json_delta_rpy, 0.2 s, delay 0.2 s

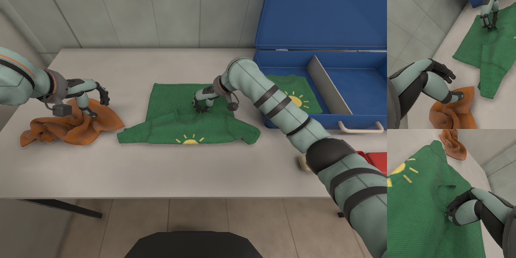R 575 -34 25, 0 -1 -100, 31 95 -1, 0, tips 14 40 101, 17 49 104, 4 49 104. L 488 256 142, 0 0 -100, -94 33 0, 32, tips 13 -17 104, 18 -62 105, 3 -62 105. Base. Head 0 44. Camera 185 1 496, 55 0 -83, 0 -100 0

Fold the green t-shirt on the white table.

{"right": {"position": {"x": -6.6, "y": 1.0, "z": 14.3}, "rotation": {"roll": -0.1, "pitch": 0.0, "yaw": -0.5}}}
